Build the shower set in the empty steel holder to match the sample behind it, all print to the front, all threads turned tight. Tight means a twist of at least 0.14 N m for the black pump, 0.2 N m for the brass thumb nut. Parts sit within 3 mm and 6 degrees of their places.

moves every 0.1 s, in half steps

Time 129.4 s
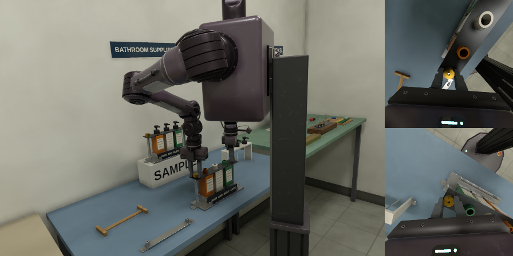C512 R543607547500600500472500404024e594484566 L496607505500600499592500462026e456504453

hold
R503498495500504500512 L503498497500500500510
hold
hold
hold
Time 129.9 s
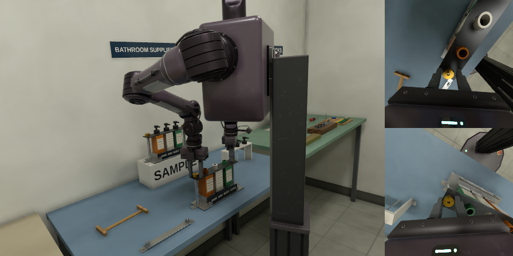C512 R543607547500600500472499404035e594484566 L497607505500600499592500461036e456504453

L501500498500500500500
L499500498
hold
hold
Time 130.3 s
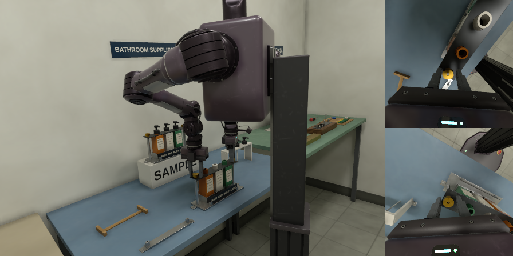C512 R543607547500600499471499404036e594484566 L497607505500600499592500461036e456505453

hold
hold
hold
R501472498 L501472496
R501446502499494498524 L496448493502498499524
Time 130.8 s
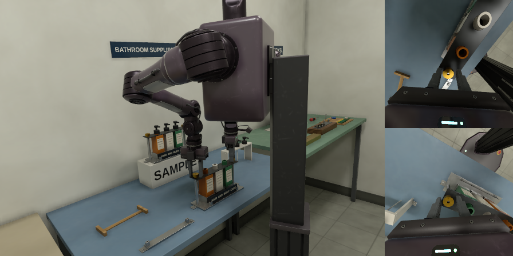C512 R543606547500600499471499404036e596483564 L497606505500600499592500461036e456503453

R499438519502472493500 L476444476507490502500
R497444539506448486500 L451456456509480503500
R495454554509430481500 L431472443514474504500
R494464562508420479500 L421484438516470506500
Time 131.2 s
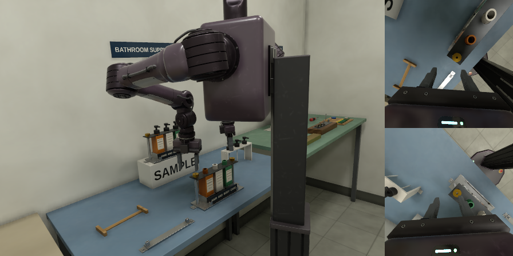C512 R542592555508600504506504400053e597481564 L487595497497600506596504474060e444498441

R495468566510418476500 L420488434516468506500
R495468566510420478500 L424490435516468506500
R495468568511420480500 L424490433516468506500
R495466568513418481500e495506506 L422488434516470506500
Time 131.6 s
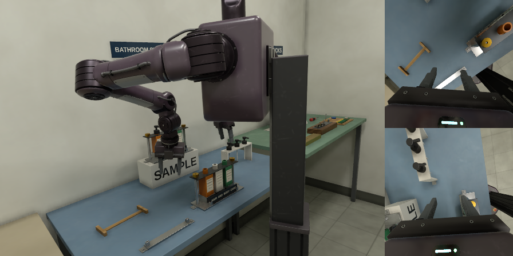C512 R541585570517597519563504423060e593483567 L469593483490598517600510499060e434495418

R491466567516416485500e514502492 L422488434517470507500
R487466567520418490500 L419488432517468507500
R487468567522420496500 L422488434516468506500
R485468563523422499500e553444448 L422488436516470506500
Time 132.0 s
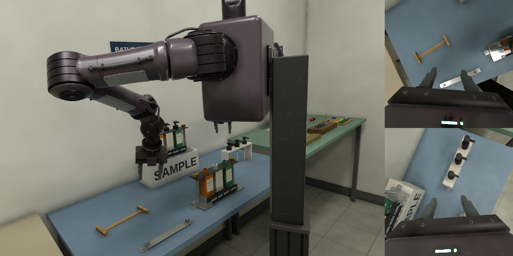C512 R538579584509592538594504467060e600480561 L453590471482595525597513521060e432492391

R483468561523422501500e539418449 L424490435516470506500
R482468560524424503500e518408455 L425490437516472506500
R480466560525424505500e507422460 L422490436516472506500
R478464559524424503500e509448466 L420488434516470506500
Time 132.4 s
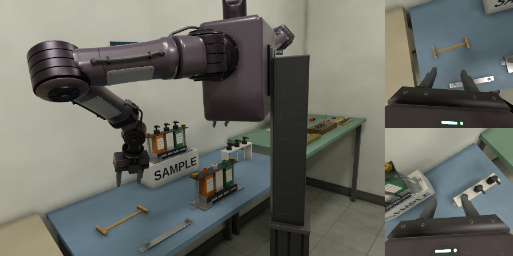C512 R535573598482584551597505525060e605463551 L437588458472591532589512544060e440491366

R483468547520434504500 L420486434516468506500
R489476533514450504500 L419486432518468505500
R495486518509472502500 L421488430518468505500
R497494505504490501500 L421488430517468507500
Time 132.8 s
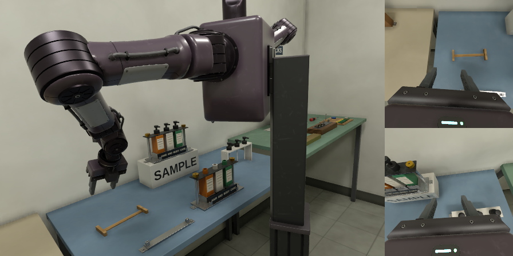C512 R531567608459577548576500565060e606458548 L416585441459584535573507568060e452490349

L420488434517470507500
L424488435516470506500
R501500498 L438490446512476505500
L455492461509482503500
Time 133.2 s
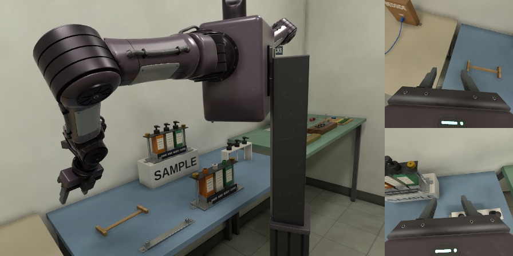C512 R531567608458577549576500565060e606458548 L400583428448578534557502582060e460490341

L477494478505488503500
L493496492502496501500
hold
hold
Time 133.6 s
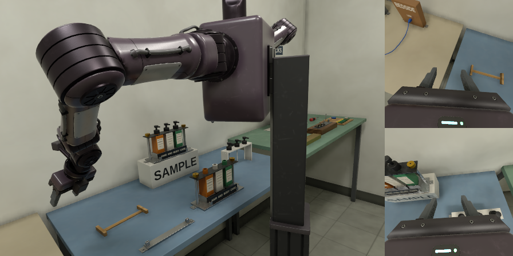C512 R531567608458577548576500565060e606458548 L397582425446577534553500585060e462490340

hold
hold
L502500499
R502500499 L502502501
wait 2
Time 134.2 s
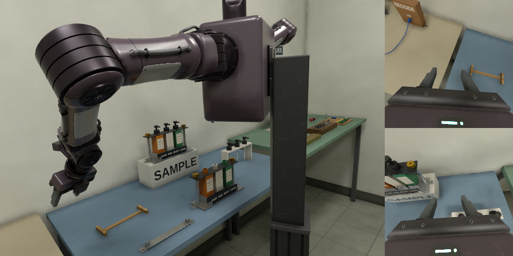C512 R531567608458577548576500565060e606459548 L397583425446577534553500585060e461490341

R502498499 L502498499
hold
B499499498
B497497489
B493493474
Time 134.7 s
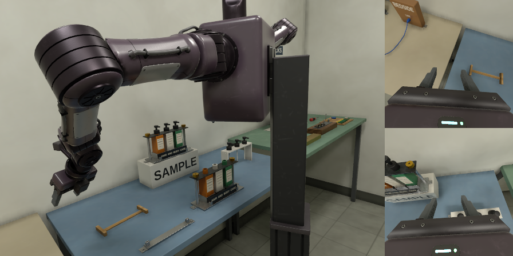C512 R532567608458577549576500565060e608459547 L397583426446577534553500585060e461490342

B489489457
B485486445
B482484437
B480483433
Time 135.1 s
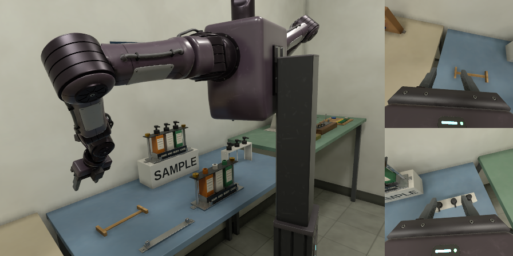C512 R567567611467577555586500551060e631458539 L404583454452577543567500575060e454490359

B481483432
B483484437
B485486446
B488490459
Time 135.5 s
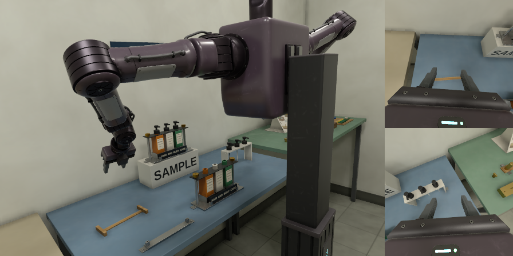C512 R606567607477577560593501536060e658459524 L418582481460577550578500562060e449490381

R495498496500500500500 B493494473
R496496495
hold
hold
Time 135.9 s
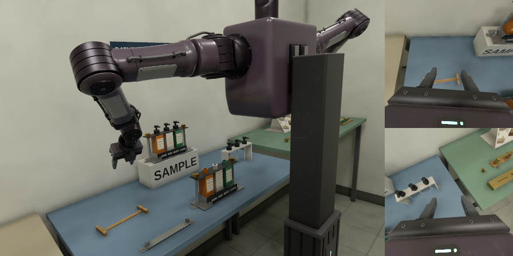C512 R620567604480577561596501530060e664459519 L424582490463577553582500557060e448491387

hold
hold
hold
hold
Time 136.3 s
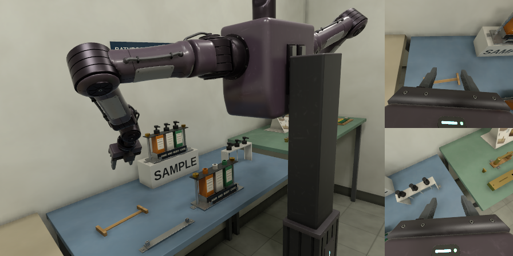C512 R619567604481577561596500530060e664458519 L423583490464577553582500557060e448490386

hold
hold
hold
R476508499496490495490
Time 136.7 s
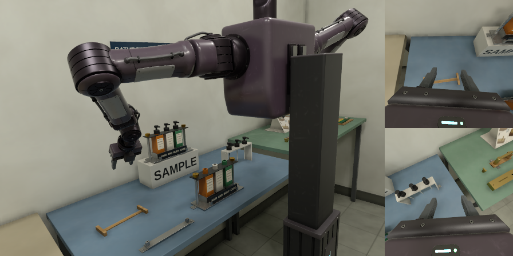C512 R619567604481577561595500530060e664459519 L423583490464577553582500557060e448490387

R451518497491480489500
R429526500487472485500
R415530501483466480500
R406532501480464480500
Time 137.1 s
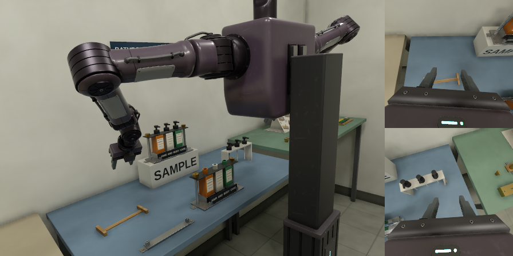C512 R604573604478584549587494549050e661464531 L423582490464577553582500557060e448490387

R403532500480462480500
R407534498480462480500
R408532499483462480500
R408532499483462480500
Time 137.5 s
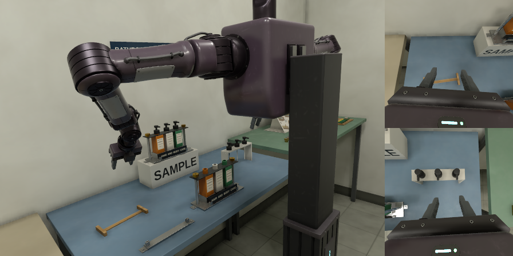C512 R586580605480592532571491570050e654481548 L423583490464577553582500557060e448490386

R408532499482464479500
R409532498482464479500
R409532498482462479500e385580563
R412530498482464481500e373562555
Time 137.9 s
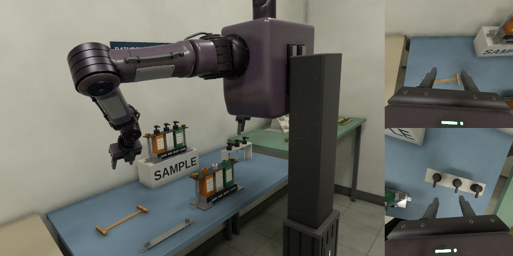C512 R563588605489599512544494590050e633502563 L423583490464577553582500557060e448490386

R419526497483466483500e371536546
R438522495487474485500e392510533
R457510499494482490500e417496523
R480504498498490494500
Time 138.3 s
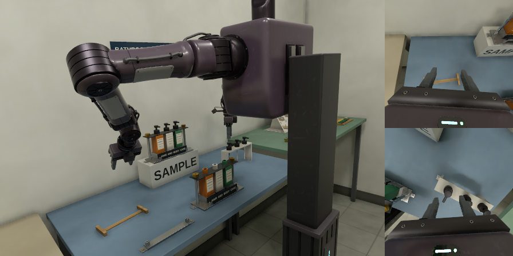C512 R548593606499600501524499597050e611506570 L423583490464577553582500557060e448490386

hold
hold
hold
hold
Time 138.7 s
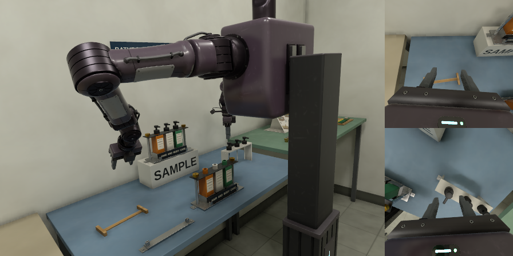C512 R548593605500600501523499597050e610506571 L423582490464577553582500557060e449490386

hold
hold
R502500499
hold
hold
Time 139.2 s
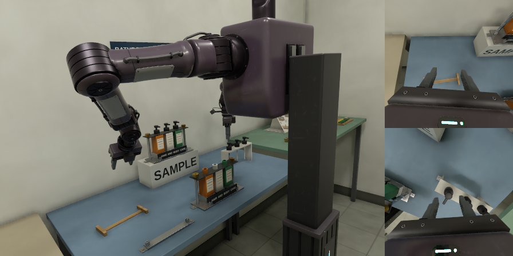C512 R547593606500600501523499597050e610506571 L423583490464577553582500557060e448490386

hold
R502522499498500501500
R503546497
R503560497
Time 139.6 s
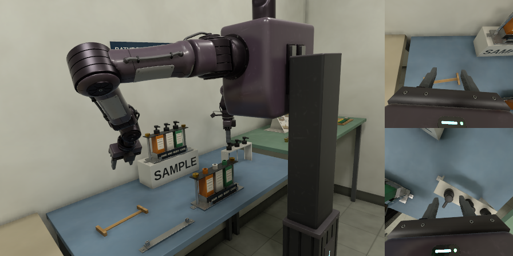C512 R548598605500600500523500597050e609508570 L423583490464577553582500557060e448490386

R502560499500502500500
R502550499
R503538497500500500500
R503520497
